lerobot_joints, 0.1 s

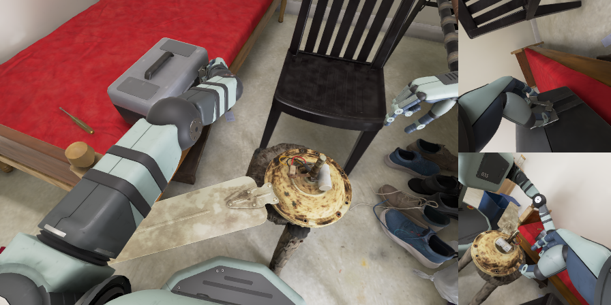R joints 137 46 25 77 -14 -85 -81, 475 -257 255, -20 27 -94, -5 96 29, 22, tips 12 15 105, 12 63 106, 6 37 62, -9 34 55. L joints 94 -11 10 33 36 8 -54, 773 206 84, 38 75 -55, -92 39 -11, 24, tips 13 -14 104, 13 -64 106, 6 -37 63, -8 -34 55. Torso joints 281. Camera 124 12 599, 55 10 -83, 18 -98 0
{"right_j1.pos": 136.5, "right_j2.pos": 46.5, "right_j3.pos": 24.9, "right_j4.pos": 77.2, "right_j5.pos": -13.7, "right_j6.pos": -84.9, "right_j7.pos": -80.7, "right_grip.pos": 28, "right_thumb_x.pos": 12.4, "right_thumb_y.pos": 15.0, "right_thumb_z.pos": 104.5, "right_index_x.pos": 12.2, "right_index_y.pos": 63.4, "right_index_z.pos": 105.7, "right_middle_x.pos": 5.6, "right_middle_y.pos": 36.5, "right_middle_z.pos": 61.9, "right_ring_x.pos": -8.6, "right_ring_y.pos": 33.9, "right_ring_z.pos": 55.4, "left_j1.pos": 93.8, "left_j2.pos": -11.3, "left_j3.pos": 10.1, "left_j4.pos": 33.2, "left_j5.pos": 36.2, "left_j6.pos": 7.8, "left_j7.pos": -53.6, "left_grip.pos": 30, "left_thumb_x.pos": 12.5, "left_thumb_y.pos": -14.1, "left_thumb_z.pos": 104.0, "left_index_x.pos": 12.8, "left_index_y.pos": -64.3, "left_index_z.pos": 105.7, "left_middle_x.pos": 5.6, "left_middle_y.pos": -37.0, "left_middle_z.pos": 62.6, "left_ring_x.pos": -8.2, "left_ring_y.pos": -34.1, "left_ring_z.pos": 55.3, "t1.pos": 280.7}

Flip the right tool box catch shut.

{"right_j1.pos": 136.5, "right_j2.pos": 46.5, "right_j3.pos": 24.9, "right_j4.pos": 77.2, "right_j5.pos": -13.7, "right_j6.pos": -84.8, "right_j7.pos": -80.7, "right_grip.pos": 28, "right_thumb_x.pos": 12.5, "right_thumb_y.pos": 14.8, "right_thumb_z.pos": 104.5, "right_index_x.pos": 12.2, "right_index_y.pos": 63.8, "right_index_z.pos": 105.7, "right_middle_x.pos": 5.6, "right_middle_y.pos": 36.7, "right_middle_z.pos": 61.2, "right_ring_x.pos": -8.6, "right_ring_y.pos": 33.9, "right_ring_z.pos": 54.9, "left_j1.pos": 96.8, "left_j2.pos": -10.9, "left_j3.pos": 11.0, "left_j4.pos": 37.2, "left_j5.pos": 36.9, "left_j6.pos": 8.8, "left_j7.pos": -52.5, "left_grip.pos": 29, "left_thumb_x.pos": 11.9, "left_thumb_y.pos": -14.2, "left_thumb_z.pos": 104.7, "left_index_x.pos": 12.7, "left_index_y.pos": -63.5, "left_index_z.pos": 105.9, "left_middle_x.pos": 5.6, "left_middle_y.pos": -37.0, "left_middle_z.pos": 61.8, "left_ring_x.pos": -8.2, "left_ring_y.pos": -34.1, "left_ring_z.pos": 54.8, "t1.pos": 280.8}
